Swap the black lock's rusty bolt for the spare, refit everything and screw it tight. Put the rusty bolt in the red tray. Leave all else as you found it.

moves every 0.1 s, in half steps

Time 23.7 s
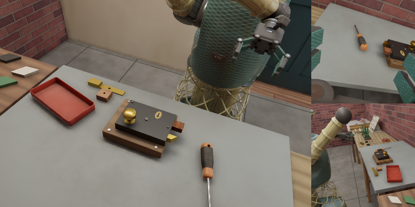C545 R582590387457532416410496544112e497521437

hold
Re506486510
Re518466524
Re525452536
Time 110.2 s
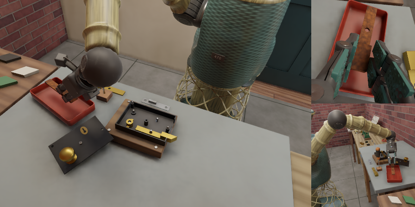C545 R447615374444571543561500579025e471522458

hold
R499508498
R498518497
R497534495501498502500e491518489
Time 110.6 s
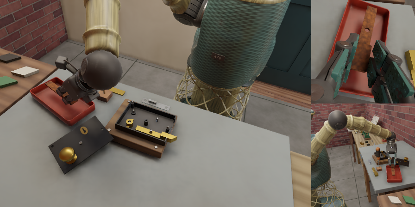C545 R446618373444571543561500579025e471523457

R497544495
R497538499500498500500
R500524500
R503508501
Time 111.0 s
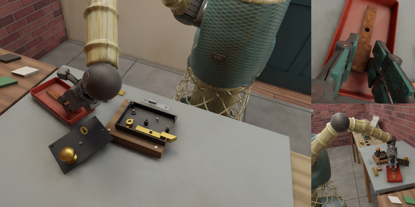C545 R446625373444571542560500580025e469526455

hold
hold
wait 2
R501502502
R501504502
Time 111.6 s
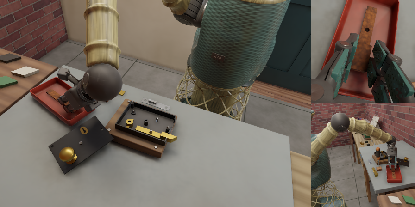C545 R446626373444571542560500580025e469526454

R501506502
R502508499
R502498499
R500498500
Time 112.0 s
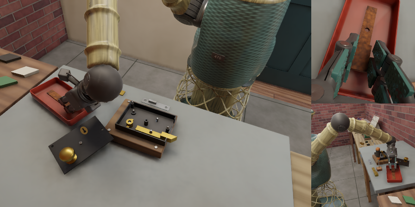C545 R446626373444571542560500580025e470527454

hold
hold
hold
hold
R501500502500500500513
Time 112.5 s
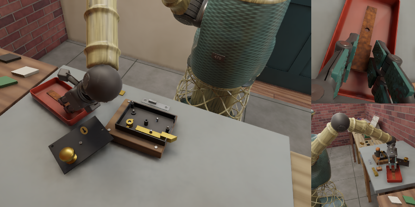C545 R446626373444571542560500580025e470527454

hold
R502498499
hold
hold
hold
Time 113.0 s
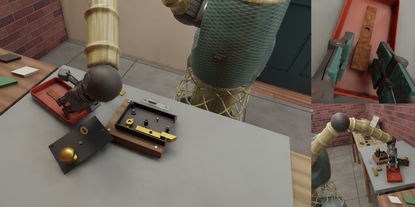C545 R446626373444571542560500580038e470526454

R500482500500500500508
R501462502498502501500
R499450506496512498500
R494456513494530494500e489496516
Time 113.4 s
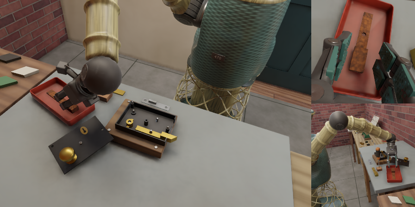C545 R446621373444572542561501579046e471524456

R486468523488558489500e474512519
R484480534484582486500e464518525
R487484544481592489500e460516535
R492486548481598493500e458508550
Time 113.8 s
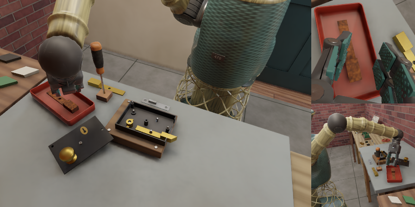C545 R443614380479581555594501535046e464526462

R498490549483598496500e461502558
R501494547487598499500e465494568
R507498548493598500500e470492571
R511498550497600499500e474488578
